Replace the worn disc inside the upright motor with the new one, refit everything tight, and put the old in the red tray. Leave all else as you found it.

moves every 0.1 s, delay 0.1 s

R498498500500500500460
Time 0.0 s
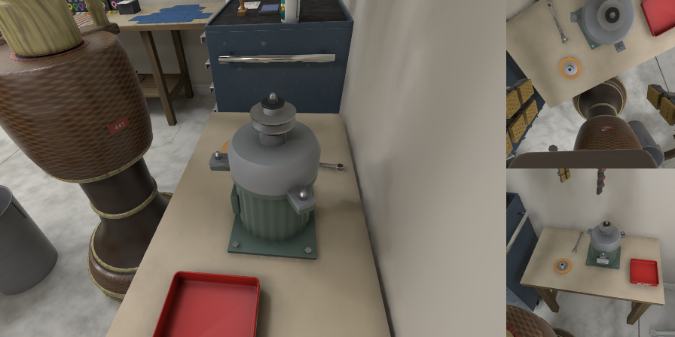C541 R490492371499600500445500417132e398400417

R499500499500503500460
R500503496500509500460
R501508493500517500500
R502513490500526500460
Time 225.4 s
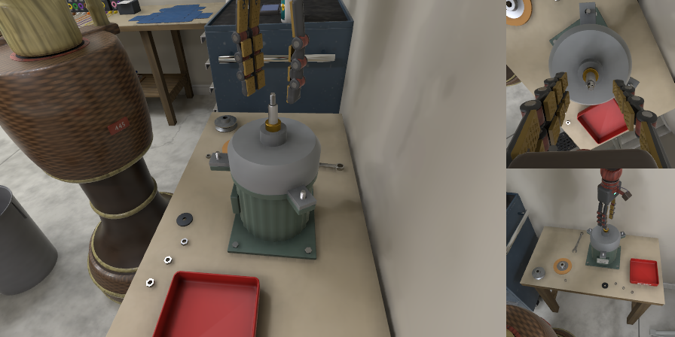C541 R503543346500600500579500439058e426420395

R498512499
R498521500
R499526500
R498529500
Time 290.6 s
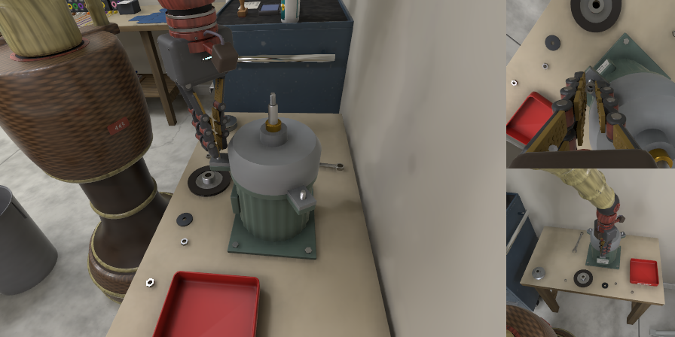C541 R477569349500600500581500559011e420423392

R499504500
R499505500
R499504500
R499503500
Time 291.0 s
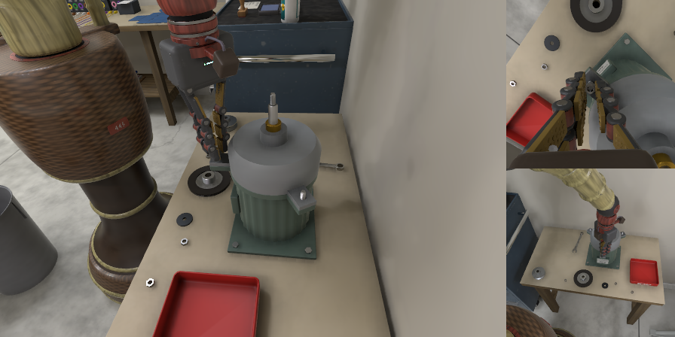C541 R477571349500600500581500559011e420424392

R499501500
hold
hold
R498499500500519493500
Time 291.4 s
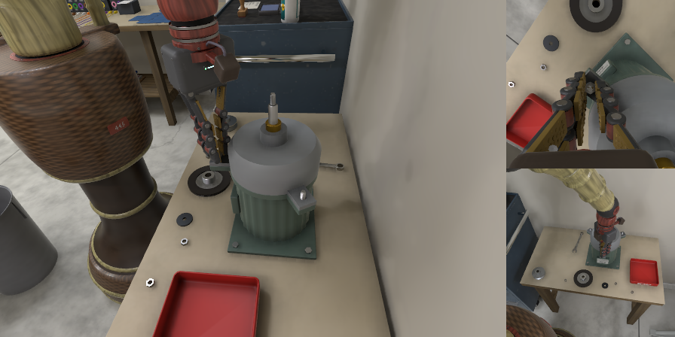C541 R478572349500600500581500559011e421425391

R497499500500538486500
R497499500502548488500
R498499500505548493500
R498499500507548497500
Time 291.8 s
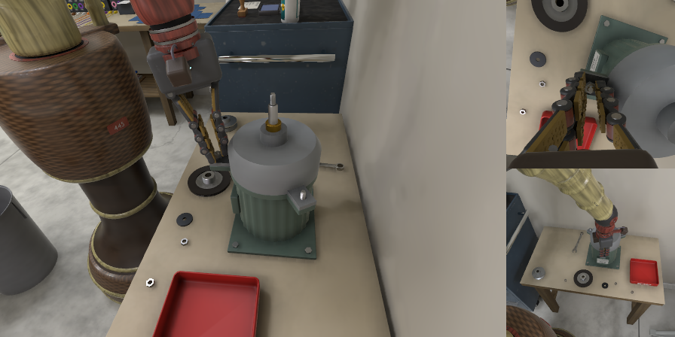C541 R477572349514599498598486511011e416422392

R499499500507548499500
R499499500508548500500
R499499501508548500500
R499499501507548502500
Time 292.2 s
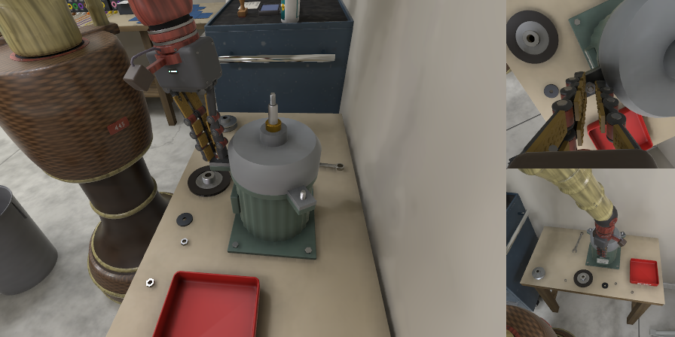C541 R477572349514599498582487444011e416422392

R499499501507548503500
R499499501506548503500
R499499501505545501509
R499499501504529500500
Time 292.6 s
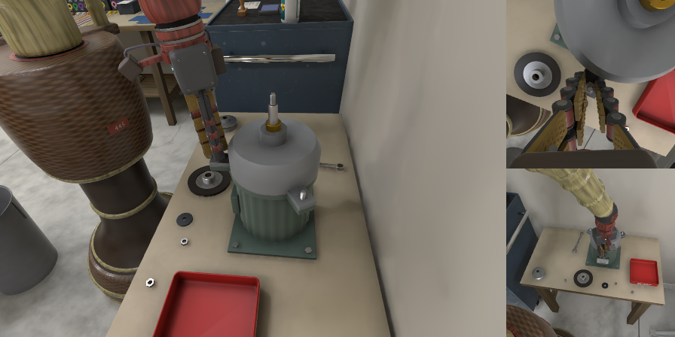C541 R477573349509600498528496404011e418422392

hold
hold
hold
hold
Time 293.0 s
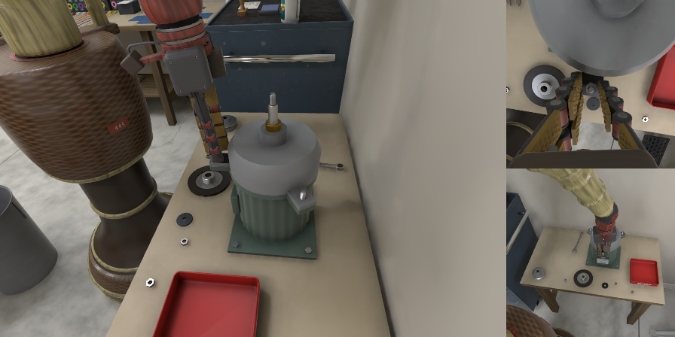C541 R477573349509600499511498401021e418422392

R499498500499496500500
R498495500498477500500
R498492500496456500500
R497492499495445500500
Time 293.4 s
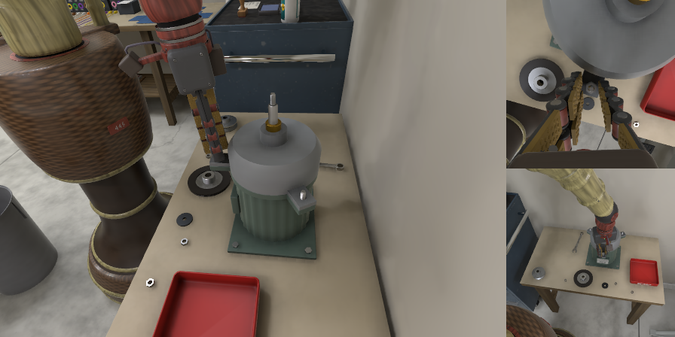C541 R477572349509600499532496405021e418422392

R497495500494442501500
R497498500494442501500
R499499501495442501500
R500499500495442501500
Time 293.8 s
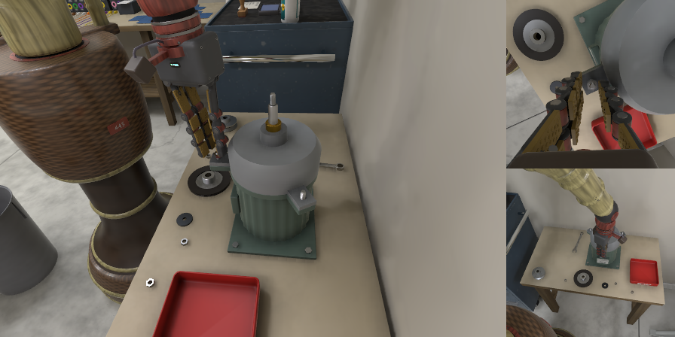C541 R476571349509600499591491460020e417421393

R501499500495442501500
R500503501495442501500
R499506504495446501489
R500504502496465500500
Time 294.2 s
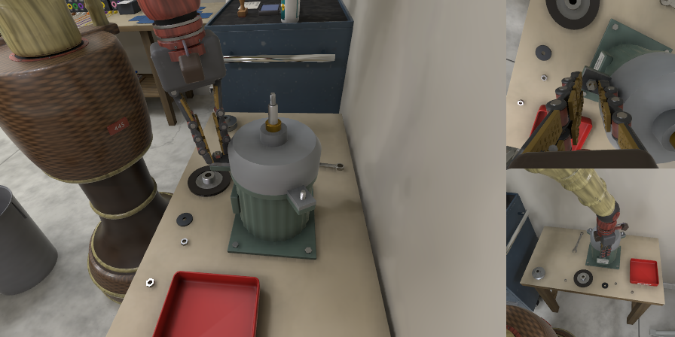C541 R477572349508600499591493541021e417422392

hold
hold
hold
hold
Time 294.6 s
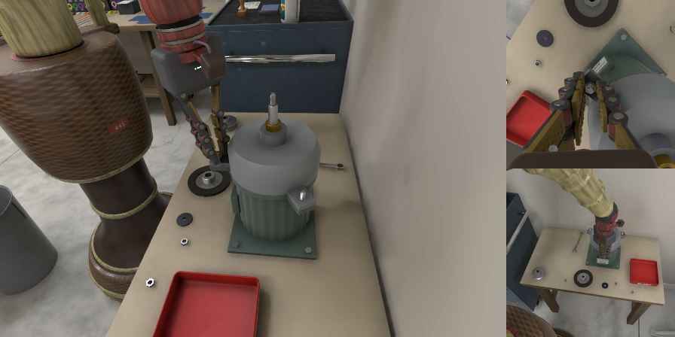C541 R477573349509600499580494559013e418423392

R499498500501504499500
R498498500502523496500
R498498500504544493497
R498498500506555494500
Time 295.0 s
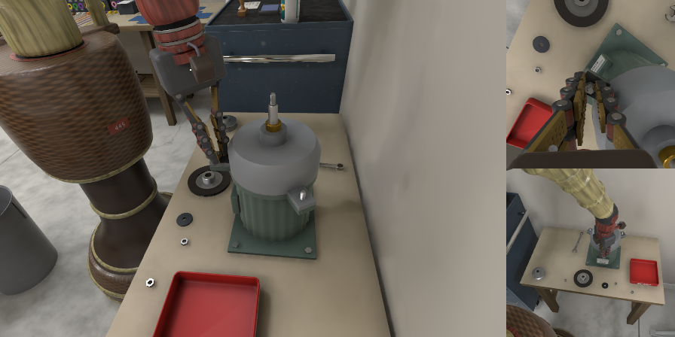C541 R477573349512599498591490541012e417423392

R498498500508557497500
R498498500509558499500
R498498500509557499500
R499498500509555500500
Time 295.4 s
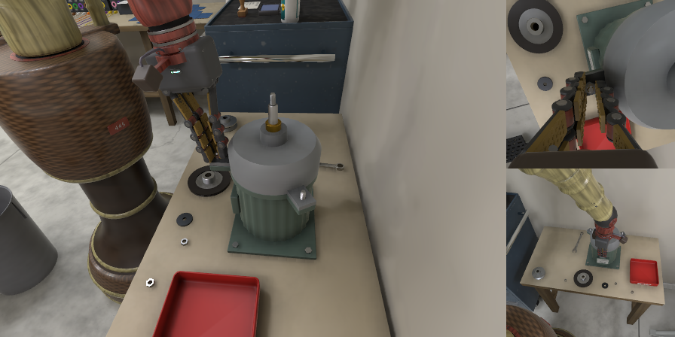C541 R477573349514599497590486460011e416422392

R499498500508554502500
R499498500508555503500
R499498500507555502509
R499498500505539501500
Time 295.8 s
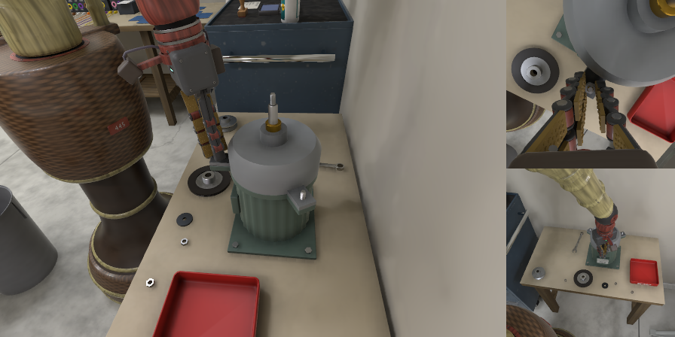C541 R477573349510600498535495406011e418422392

hold
hold
R499498500500500500500
hold
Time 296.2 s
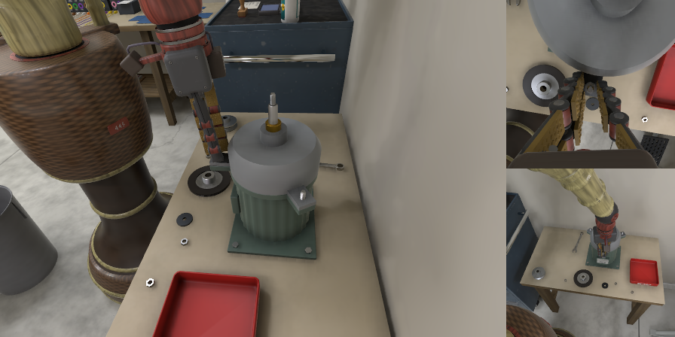C541 R477573349509600499511498401019e418422391

R499499500500499500500
R499496500498481500500
R498492500496459500500
R498491501495446500500
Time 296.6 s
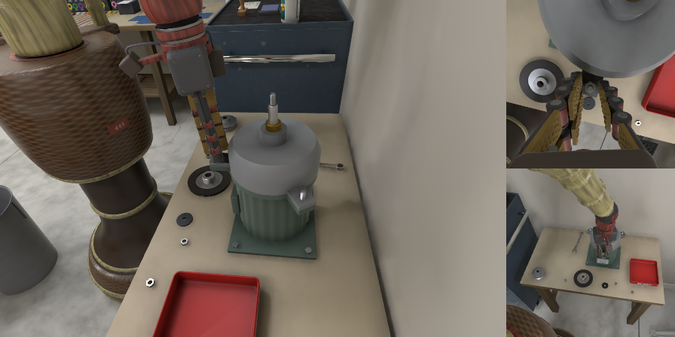C541 R477572349509600498529496404021e418422391

R496495501495443501500
R497498500495442501500
R499499500495442501500
R500499500495442501500
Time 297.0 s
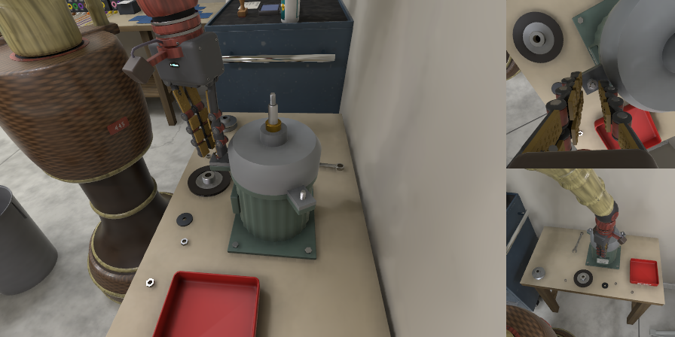C541 R476571349509600499590492456021e417421392

R501499500495442501500
R501501500495442500500
R499505504495444501489
R498506505496461501500
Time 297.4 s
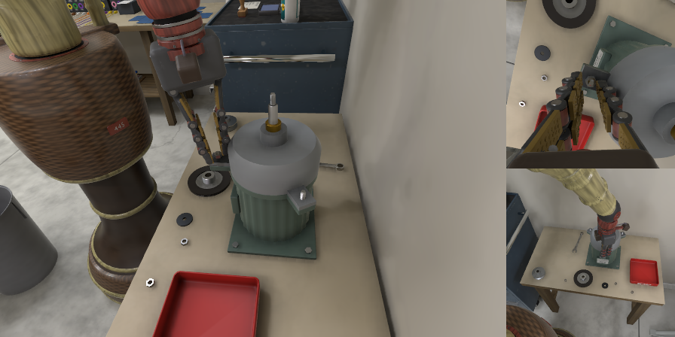C541 R477571348509600500592492537020e417422392

R500501502498483500500
hold
hold
hold
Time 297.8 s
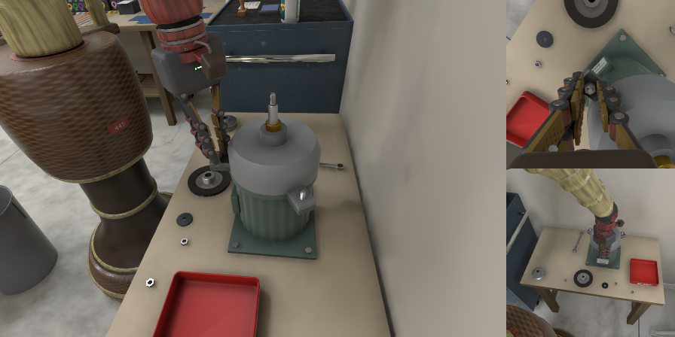C541 R477573349508600499580494559013e418423392

hold
hold
R499498499500501499496
R499498499502518497500
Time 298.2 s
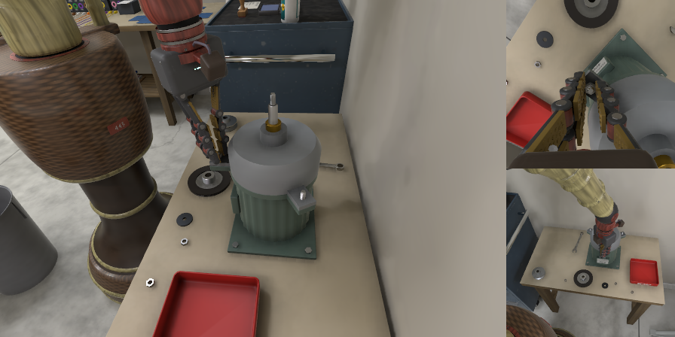C541 R477573349508600499580494559012e418423392

R498498499504541493500
R498498499506554494500
R498498499507558496500
R499498500509558499500
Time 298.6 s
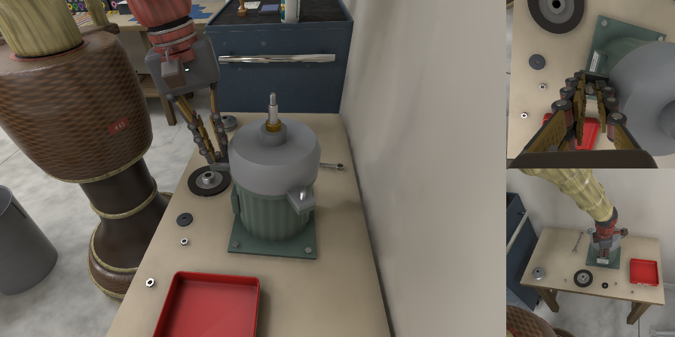C541 R477573349515599498599485505012e416422392

R499498500509558499500
R499499500508556500500
R499499500507554502500
R499499500507554503500
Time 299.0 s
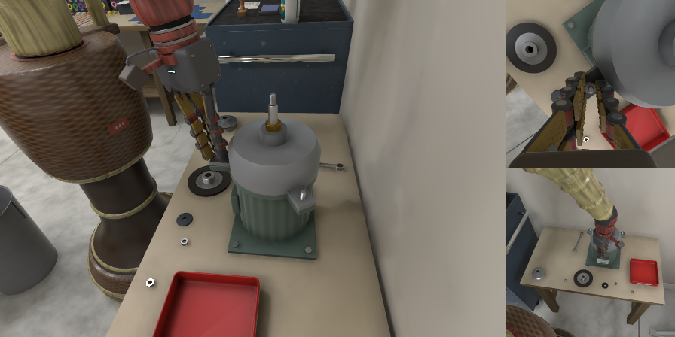C541 R477573349513599498571489430012e417421392

R499499500507555502500
R499499500505543501500
R498499500503521500500
hold
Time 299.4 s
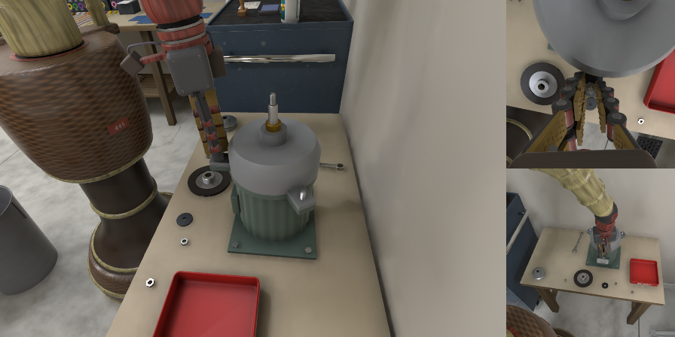C541 R477573349508600498512497401012e419422391

hold
R498499500500500500510
R498499500500500500508
hold
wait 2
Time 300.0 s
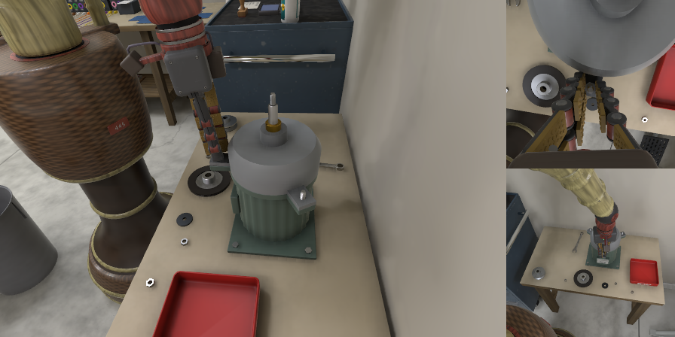C541 R477573349509600499511498401012e419422391

R499499500
hold
hold
R499497500500495500500
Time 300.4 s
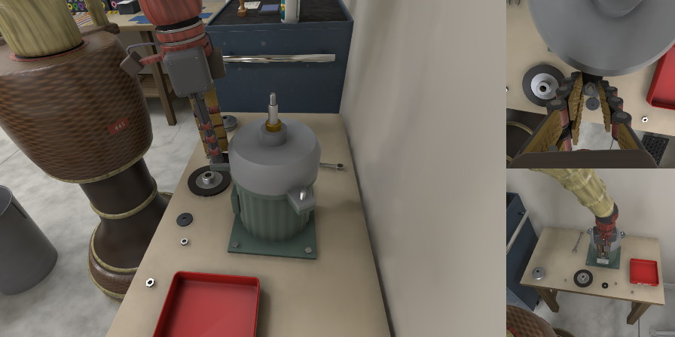C541 R477573349509600499511498401020e419422391

R499494500498475500500
R498491500496454500500
R497493501495444500500
R497497501494443501500
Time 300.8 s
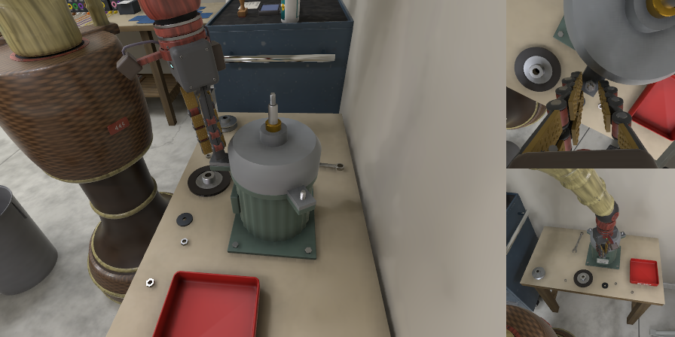C541 R477571349509600499553495415020e418421392

R498499500494442501500
R499498499495442501500
R500498499495442501500
R501499500495443500500
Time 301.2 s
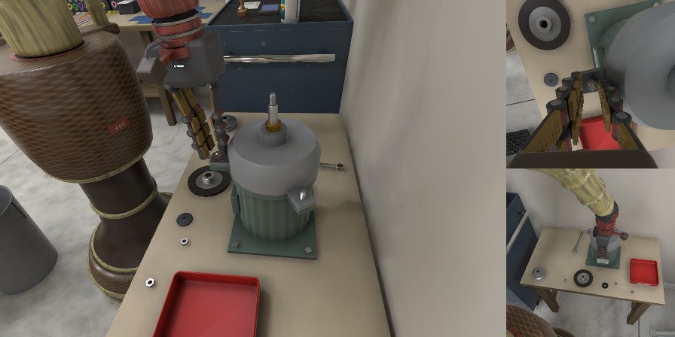C541 R476571349508600499598492482020e417421392

R501503501495442500500
R499506502495447501489
R500503501496468500500
R500500500499488500500
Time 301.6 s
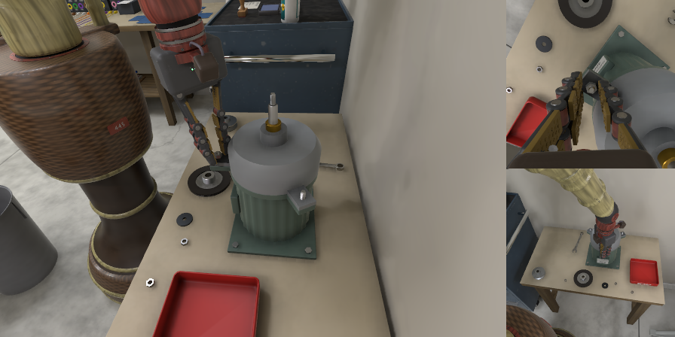C541 R477573349508600499583494556020e418422392

Re506498495
hold
hold
hold
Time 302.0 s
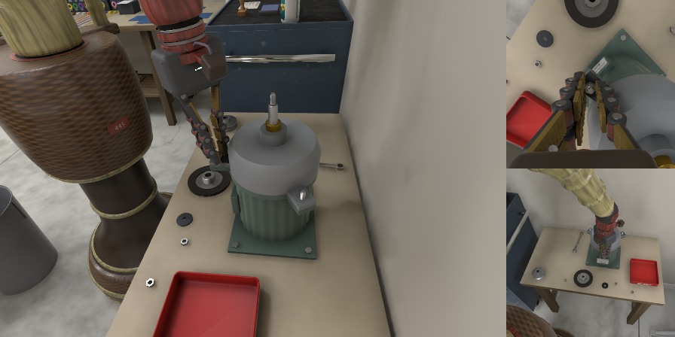C541 R477573349508600499580494560012e419422391

R499498500500501500496
R498498500500506499500
R498498500502525495500
R497498500505545493500
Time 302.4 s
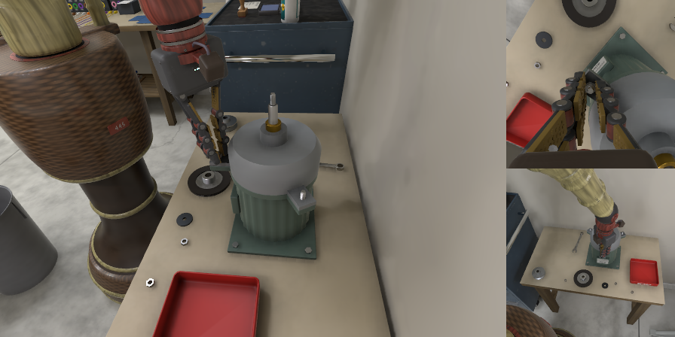C541 R477573349509600499584493554012e418422391

R498498500507556495500
R498498500508558498500
R498498500509557499500
R498498500509557499500
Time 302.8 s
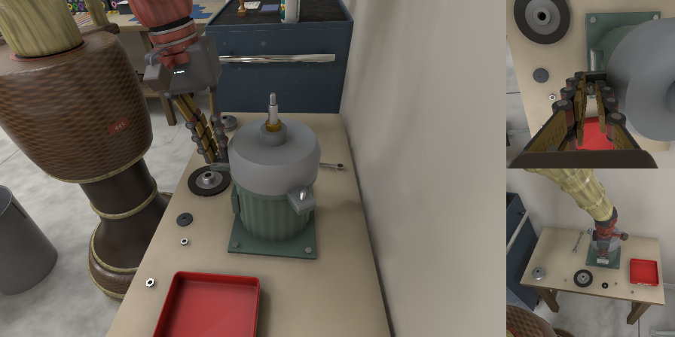C541 R477573349514599498596486477011e417421391

R499498500508555500500
R499499500508554502500
R499499500508554503500
R499499500507554502509
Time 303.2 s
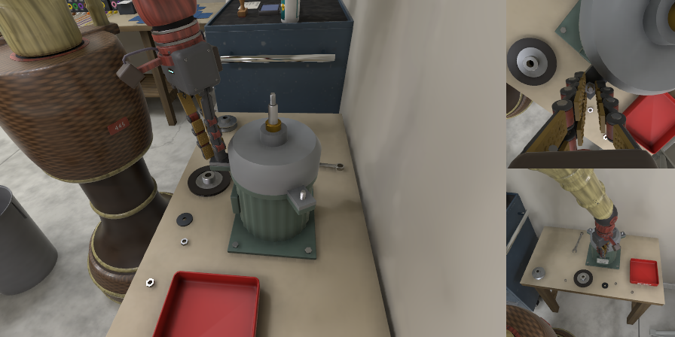C541 R477573349511599498551493414011e418421391

R499499500504537501500
R499498500502515500500
hold
hold
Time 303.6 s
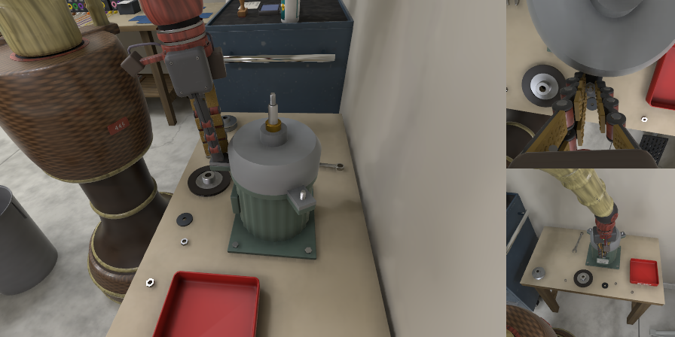C541 R477573349508600498511498401012e419421391

hold
R499498500500498500500
R499495501498480500500
R498492501496457500500
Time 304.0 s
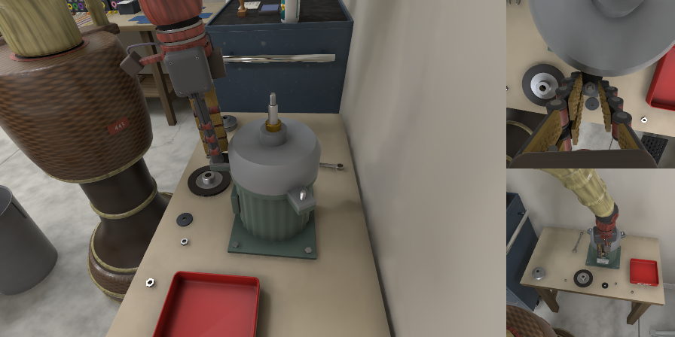C541 R477573349508600499515498401020e419421391

R497493501495445501500
R496496500495443501500
R497498500495442501500
R499499500495442501500
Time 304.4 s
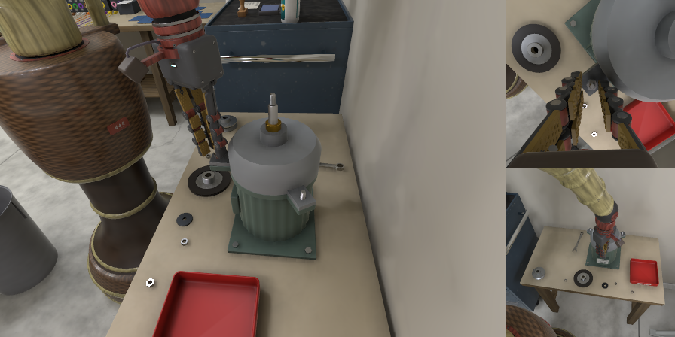C541 R476571349509600499580492440020e418420392

R500499500495442500500
R501499500495442500500
R501501500494442500500
R500505500494445501489
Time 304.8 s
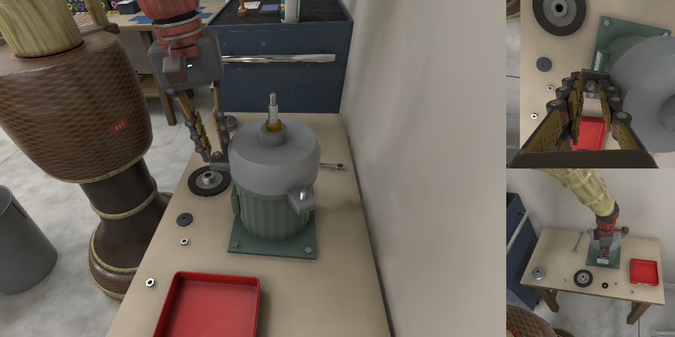C541 R477571349509600499598492520020e418421392

R499504500496463501500
R499501500499485500500
hold
hold
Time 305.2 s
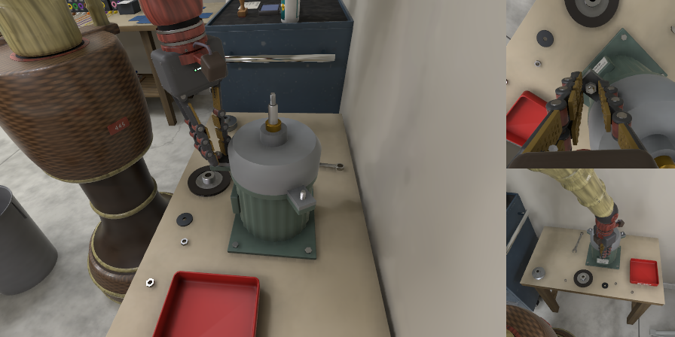C541 R477573349509600499580494559019e419422391

hold
hold
hold
R498498500500503500500
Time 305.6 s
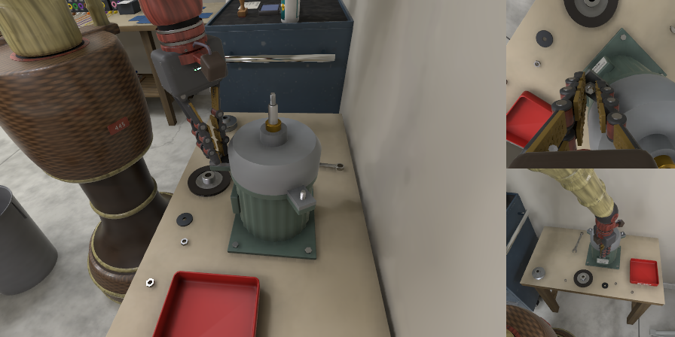C541 R477573349509600499580494559012e419422391

R498498500502521497497
R498498500504542493500
R498498500506554494500
R498498500508558497500
